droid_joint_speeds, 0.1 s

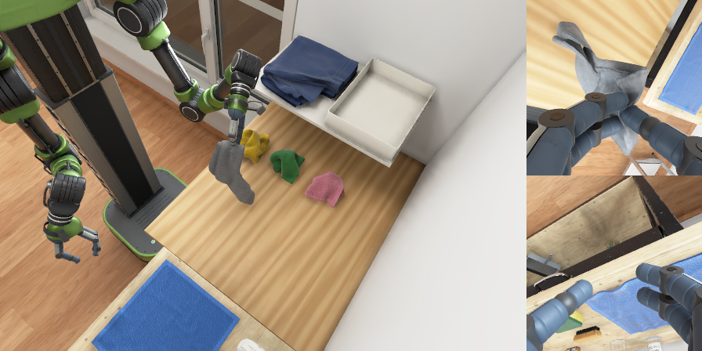R joints 13 -13 144 -43 -107 -95, 376 -362 231, 40 -11 -91, 33 94 4, 37, tips 0 -27 146, 12 27 146, -12 27 146. L joints 17 16 133 69 -103 148, 497 176 374, 22 -40 -89, 42 -78 46, 0, tips 0 14 143, 12 3 145, -12 1 144. Torso joints 672. Base. Camera 953 -297 1241, -30 43 -85, 77 64 5

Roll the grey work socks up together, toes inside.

[0.00, 0.00, 0.00, 0.00, 0.00, 0.00, 0.71, 0.000, 0.000, 0.000, 0.000, 0.000, 0.000, 0.000, 0.000, 0.000, -0.36, -0.06, -0.13, -0.37, 0.24, -0.07, 1.00, 0.000, 0.000, 0.000, 0.000, 0.000, 0.000, 0.000, 0.000, 0.000, 0.000, 0.000, 0.000, 0.00]
